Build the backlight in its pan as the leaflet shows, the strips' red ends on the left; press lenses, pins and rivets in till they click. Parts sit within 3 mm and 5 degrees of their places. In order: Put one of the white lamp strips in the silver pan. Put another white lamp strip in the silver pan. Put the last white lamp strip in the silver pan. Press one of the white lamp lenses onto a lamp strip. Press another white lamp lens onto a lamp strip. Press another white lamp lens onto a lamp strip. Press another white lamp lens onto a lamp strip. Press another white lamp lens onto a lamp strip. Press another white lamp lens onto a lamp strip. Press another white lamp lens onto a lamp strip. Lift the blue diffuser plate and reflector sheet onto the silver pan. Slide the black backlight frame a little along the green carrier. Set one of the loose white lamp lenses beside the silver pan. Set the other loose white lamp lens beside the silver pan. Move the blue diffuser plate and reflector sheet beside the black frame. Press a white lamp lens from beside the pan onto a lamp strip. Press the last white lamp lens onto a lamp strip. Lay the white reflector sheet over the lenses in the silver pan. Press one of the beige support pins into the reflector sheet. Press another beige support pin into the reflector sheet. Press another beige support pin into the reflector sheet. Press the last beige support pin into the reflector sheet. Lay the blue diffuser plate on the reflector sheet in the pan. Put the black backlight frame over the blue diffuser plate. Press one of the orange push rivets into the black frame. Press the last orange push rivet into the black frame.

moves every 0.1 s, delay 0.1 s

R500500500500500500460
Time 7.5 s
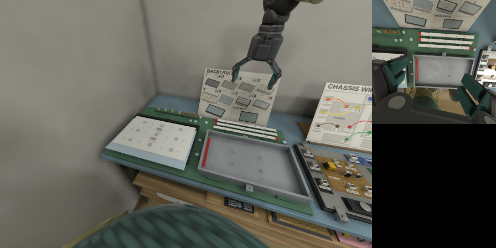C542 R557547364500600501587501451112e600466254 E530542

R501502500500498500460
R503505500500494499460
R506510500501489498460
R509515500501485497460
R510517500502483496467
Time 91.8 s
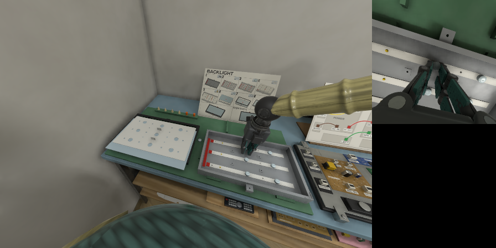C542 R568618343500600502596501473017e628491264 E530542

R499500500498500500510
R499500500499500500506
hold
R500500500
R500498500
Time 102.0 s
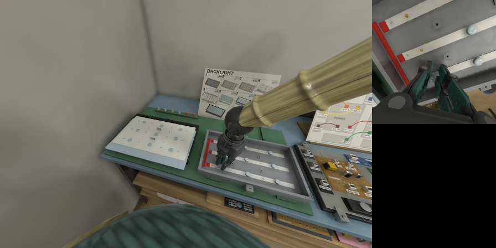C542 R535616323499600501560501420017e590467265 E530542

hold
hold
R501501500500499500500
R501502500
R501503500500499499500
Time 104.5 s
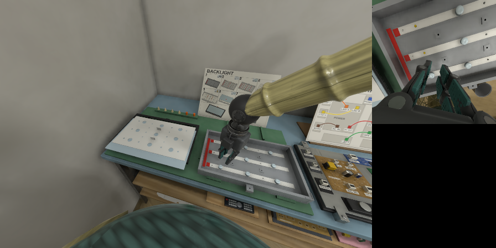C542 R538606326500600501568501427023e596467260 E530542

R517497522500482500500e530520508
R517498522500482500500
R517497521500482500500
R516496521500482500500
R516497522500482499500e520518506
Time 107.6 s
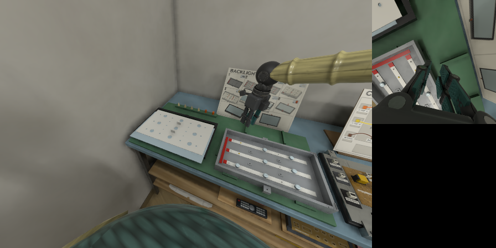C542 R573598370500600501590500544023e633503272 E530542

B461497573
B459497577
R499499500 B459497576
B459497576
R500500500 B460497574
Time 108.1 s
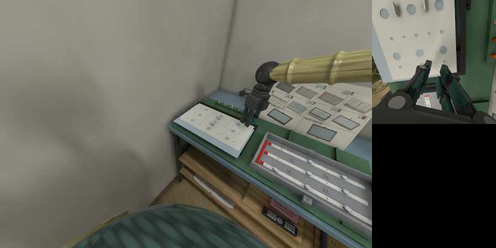C542 R573598371500600501590500544023e633503273 E530542

B462497570
B465498564
B468498558
R501500499 B473498550
B478499541
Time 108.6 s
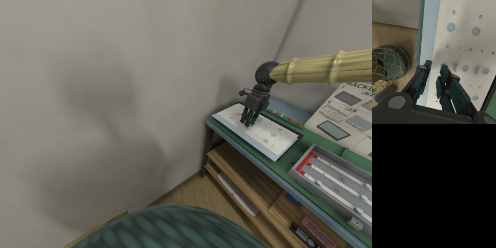C542 R573598371500600501590499544023e633503273 E530542

R501500500 B483499529
B489499520
R501500500 B495499510
R502501500 B493499498
B483500485
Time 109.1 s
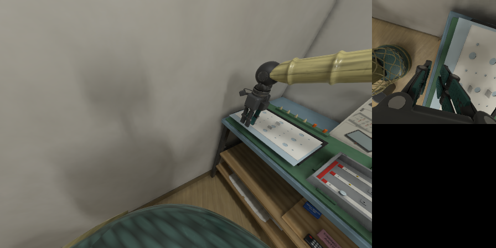C542 R574598370500600501590499544023e633503273 E530542

R499497497 B470500472
R499496496 B458501461
B448502452
B443503448
B441503448
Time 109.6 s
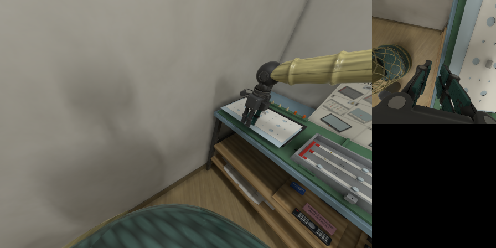C542 R574599370500600501590500544023e633503272 E530542

B443503451
B449502457
B458501465
B471501475
B485500487
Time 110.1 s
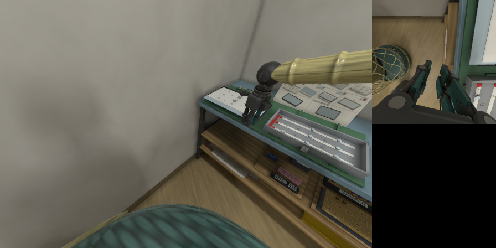C542 R574598370500600502590499544023e633503273 E530542

R499501503
R499502503
hold
hold
hold
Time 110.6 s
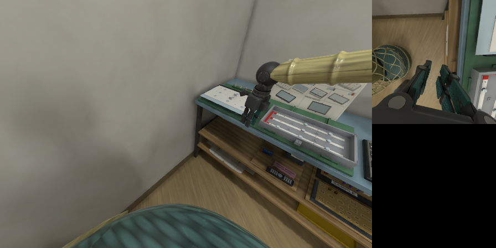C542 R574599370500600501590499544023e633503272 E530542

hold
hold
hold
hold
hold
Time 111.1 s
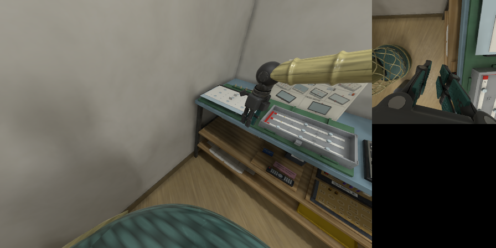C542 R574598370500600501590499544023e633503272 E530542

E488495
E462485
E429472
E401461
E388457
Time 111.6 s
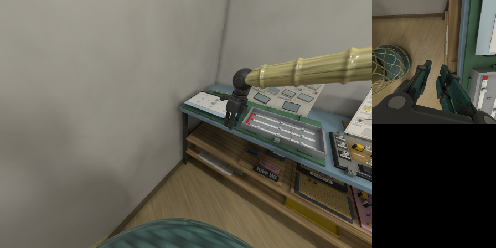C538 R546600381500600501580499560023e623504296 E519538

E395459
E420469
hold
hold
hold
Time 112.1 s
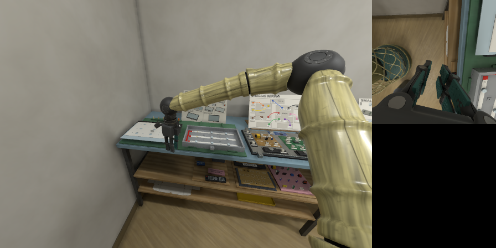C528 R474604386499600501545500589023e580508343 E493528

hold
hold
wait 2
R497500502503499499500
R494501506507498497500
R489502509512497495500
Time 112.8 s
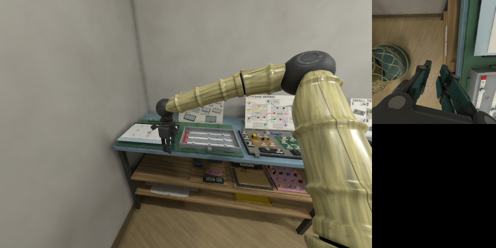C527 R471604387500600504543496590023e578507344 E492527

R486502511516497494500
R486502513517497493500e466481492
R486501513518496493500e464483491
R485502514518496493500e462483490
R485502513518496493500e459484489
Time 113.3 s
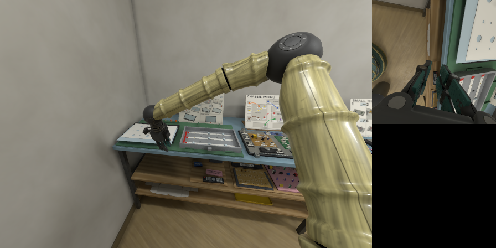C527 R464605394511594533535465587023e562498340 E492527

R485502513518496493500e458485489
R485502513518496493500e456488488
R485502513518496493500e455491488
R484503513518496493500e454495489
R483504512519497493500e452498490
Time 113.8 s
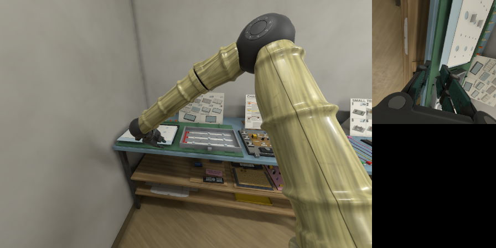C527 R456607401518576563523435572023e539492335 E492527

R484505512519498494500
R483506512519499494500
R482507511519499494500
R481509510519499494500e453519499
R482509510519499495500e467530512
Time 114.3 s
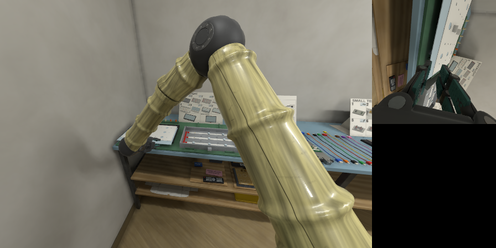C527 R446610407524548585512412546023e512494329 E492527

R482510511519499495500e477539522
R481511510519499495500e480544525
R480510509520500495500e481546524
R482509509519500495500e482545521
R486508507515499496500e482534512
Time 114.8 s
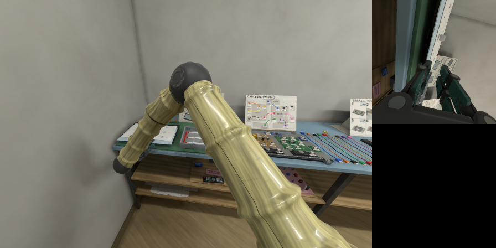C527 R436615413526514595503401513023e499514340 E492527

R490505504511499497500e482521503
R495502501e488510499
Re496503499
hold
R500500500
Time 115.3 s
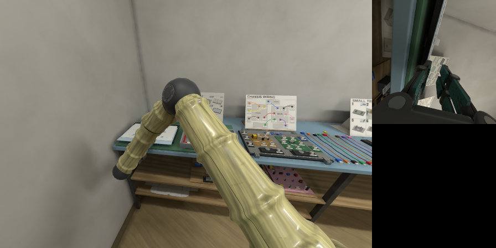C527 R433617414526500597500400500023e492524342 E492527

R499501500
R499506502501500500500
R500512506
R500514510e506518513
R501511514e516521519
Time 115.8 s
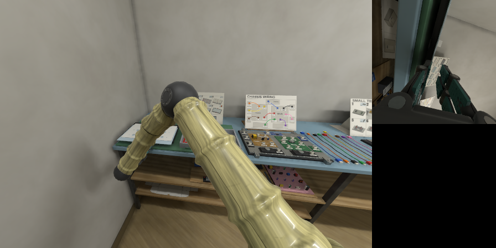C527 R433621416526499597500400500023e491526343 E492527

R504506517e514515514
R504502516e508506507
R504498515e505502504
R504499512
R502501507
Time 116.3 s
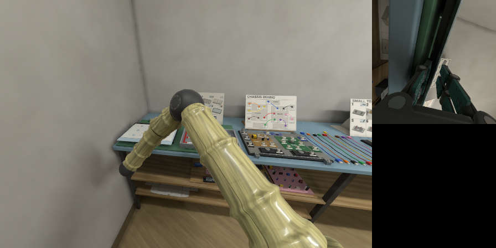C527 R435623425526499596500400499023e496533349 E492527

R500500502
hold
R500500500500500500478
hold
hold
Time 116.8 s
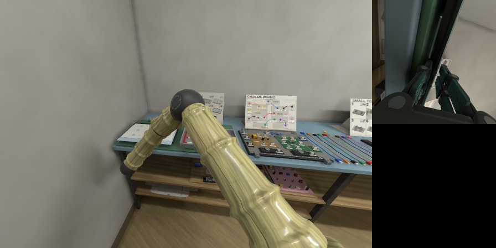C527 R435623426526500597500400500010e497533349 E492527

hold
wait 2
R501493500
R502485499
R508478498
R518476497e518479498
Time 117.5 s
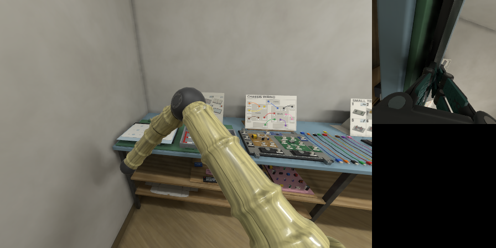C527 R435621426526501597500400501002e498531348 E492527

R533484494e526480501
R546494492e529482502
R552498491e530484502
R553499491e532486503
R553499491e531486502
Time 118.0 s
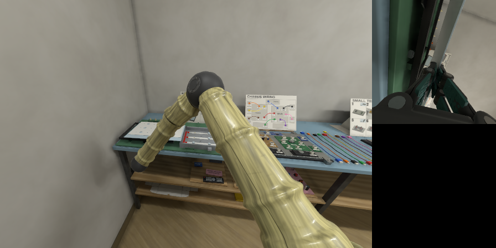C527 R454614422525501597500400501002e512519348 E492527

R553500491e530487501
R553499491e531488500
R552499491e519483493
R553499491501502500500e509480488
R552498490
